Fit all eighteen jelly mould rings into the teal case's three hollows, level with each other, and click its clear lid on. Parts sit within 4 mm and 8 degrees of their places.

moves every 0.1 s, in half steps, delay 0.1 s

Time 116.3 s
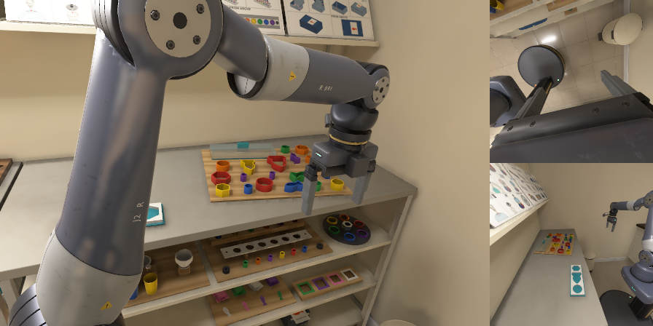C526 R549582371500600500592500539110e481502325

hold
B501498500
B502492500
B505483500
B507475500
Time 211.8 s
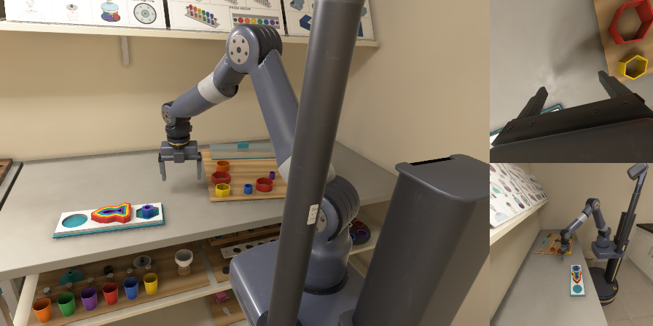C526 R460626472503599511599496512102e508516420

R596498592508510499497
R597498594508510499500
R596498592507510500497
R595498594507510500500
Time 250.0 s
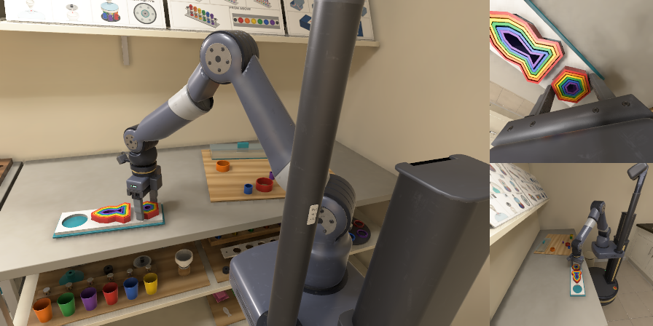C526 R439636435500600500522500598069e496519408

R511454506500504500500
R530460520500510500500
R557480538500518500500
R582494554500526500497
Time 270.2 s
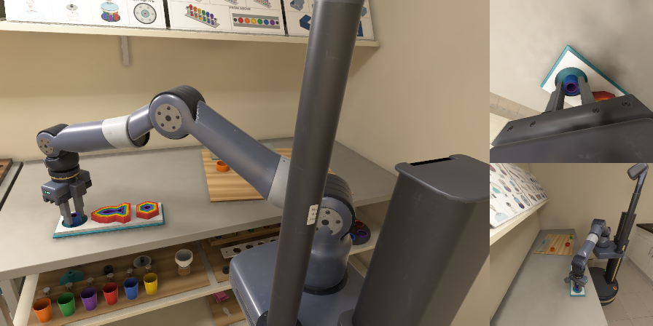C526 R393636421500600500534500594028e470547402

hold
hold
hold
R503488500
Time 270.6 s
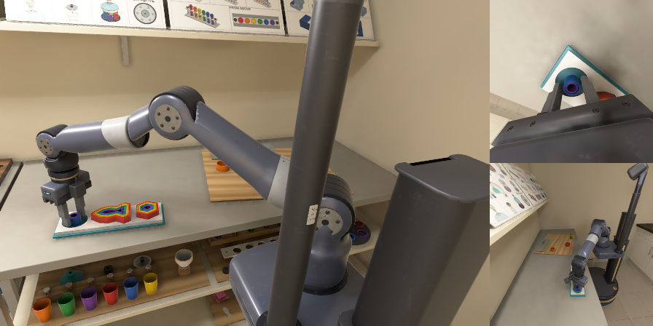C526 R393636421500600500534500594038e470548402

R503474500
R506460502
R514454505500502500500
R536460512500508500500
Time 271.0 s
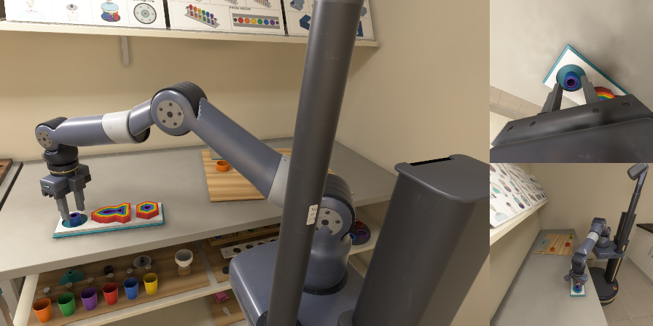C526 R393630421500600500534500594038e471545402

R564478521500516500500
R593492533500524500513
R616496542500530500500
R628498546500534500500
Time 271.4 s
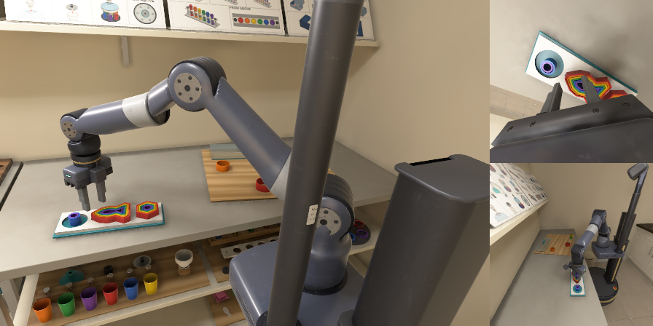C526 R409627427500600500546500589044e480532403

R635498547501534498500
R633500546501534498500
R634500548500534500500
R634500548500534500500
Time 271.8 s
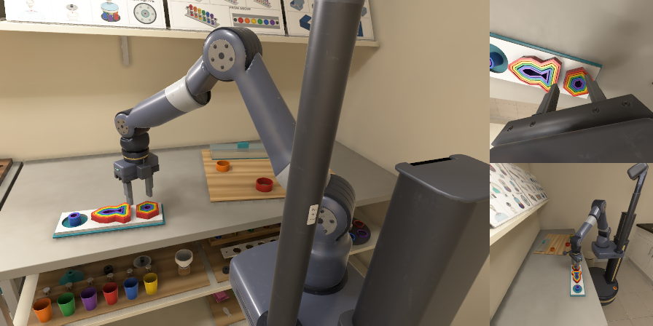C526 R437626437499600500568500574051e497517407

R634498548500536497500
R632498547500534497500
R634500548500534500500
R634500548500534500500
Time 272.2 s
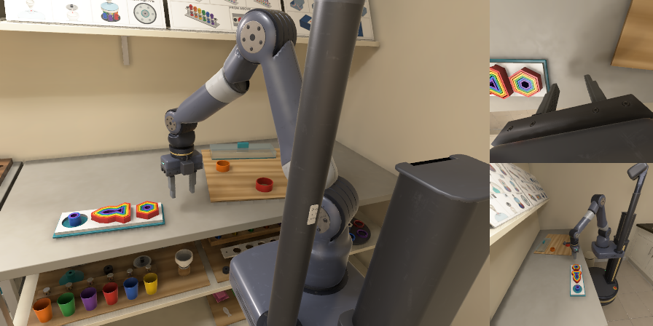C526 R466626447500600500584500554051e513509410

R635498550501534498500
R631498549501534498500
R634500548501534498500
R635500550500534497500
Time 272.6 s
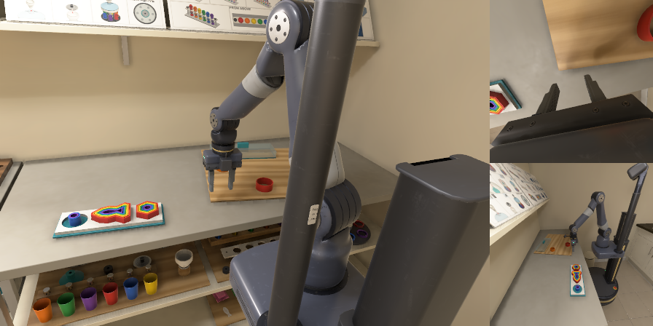C526 R495626458499600500595501530051e527504412

R631500549500534497500
R631498549501534498500
R633498550501534498500
R634498551501534498500
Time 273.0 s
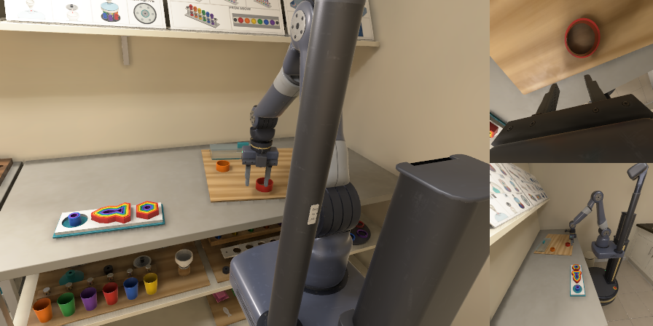C526 R523626468499600500600501504051e539503415

R633500553501534498500
R633500550500534497500
R633500550500534497500
R628500549501532498500
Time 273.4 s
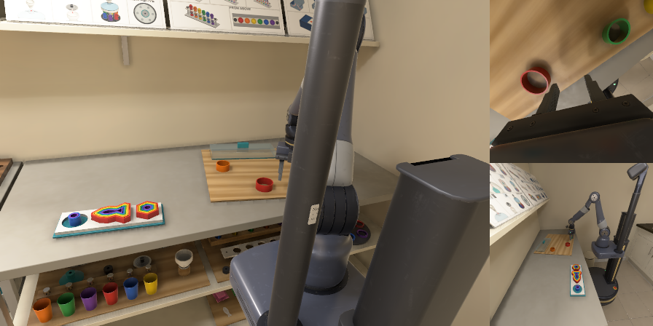C526 R552626478499600500598501478051e549504420

R613502543501528498500
R586506532500522497500
R558512523500514497500
R528514513501506498500
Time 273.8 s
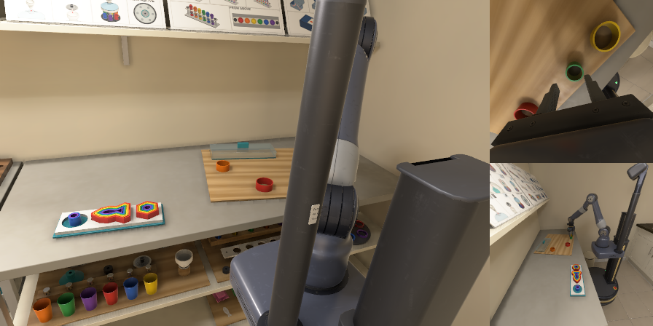C526 R574628486499600500592500460051e559508427

R511512506
R502506501
hold
hold
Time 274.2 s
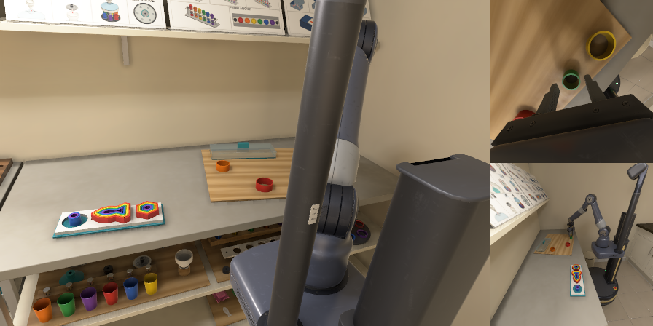C526 R576630488500600500591500458051e561510430

hold
hold
R498500499
hold
R498500499
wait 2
R500508497
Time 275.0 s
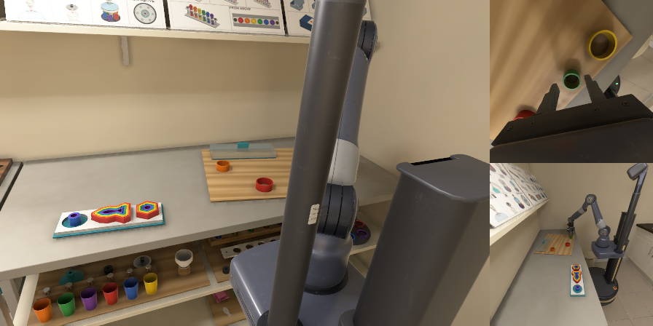C526 R575630488500600501591500459051e561510430

R500518497500502500492
R501524498
R500524500
R500516500
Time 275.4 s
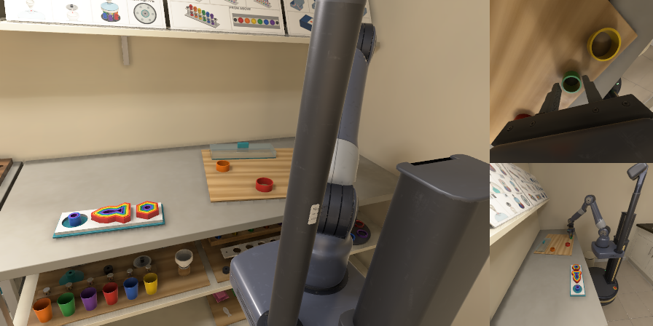C526 R576634487500600500591500458043e562511432

R500510497500500500486
R501504498
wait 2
R498498499
R492484497500498500490
